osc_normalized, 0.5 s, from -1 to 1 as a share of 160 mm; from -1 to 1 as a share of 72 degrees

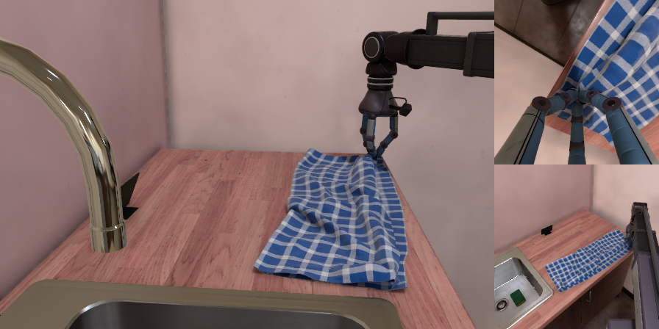R -83 -671 50, 0 0 -100, 70 -71 0, 4, tips 0 -9 147, 8 6 147, -8 6 147. Camera 896 -37 369, -63 -71 -30, -75 66 -1

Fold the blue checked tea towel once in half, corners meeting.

[-0.312, -0.121, 0.000, 0.003, 0.001, 0.426, 1.00, 0.000, 0.000, 0.000, 0.000, 0.000, 0.000, 0.000, 0.000, 0.000]
